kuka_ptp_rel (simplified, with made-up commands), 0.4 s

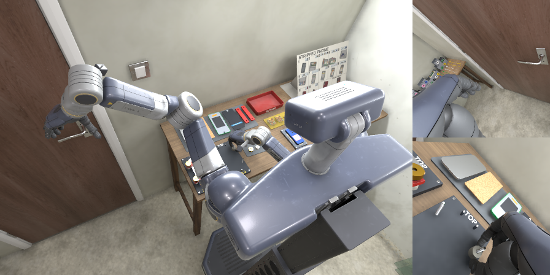R joints 53 8 -76 107 1 -72 10, 444 -84 890, 1 -1 -100, 97 26 1, 13, tips 16 27 124, 16 65 125, 7 45 63, -10 42 56, -22 42 51. L joints 5 112 51 73 -83 -100 -27, 423 528 1367, 0 0 -100, -59 -80 0, 96, tips 15 12 123, 21 -106 124, 4 -106 125, -13 -107 122, -28 -104 102. Torso joints 657. Base. Camera -112 399 1919, 52 -29 -80, -44 -90 4

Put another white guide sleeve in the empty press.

R: PTP_REL {A1 10.03, A2 1.41, A3 -0.06, A4 8.30, A5 10.93, A6 -7.71, A7 -12.83}
R: GRIP(15.7)
R: SET_thumb({thumb_x -1.2, thumb_y -0.8, thumb_z 0.5})
R: SET_index({index_x -0.8, index_y 2.1, index_z 0.5})
R: SET_middle({middle_x 0.0, middle_y -0.2, middle_z 6.5})
R: SET_ring({ring_x -0.2, ring_y -0.9, ring_z 8.0})
R: SET_little({little_x 0.0, little_y -0.7, little_z 5.4})
L: PTP_REL {A1 0.04, A2 0.09, A3 -0.04, A4 0.04, A5 -0.03, A6 -0.08, A7 -0.10}
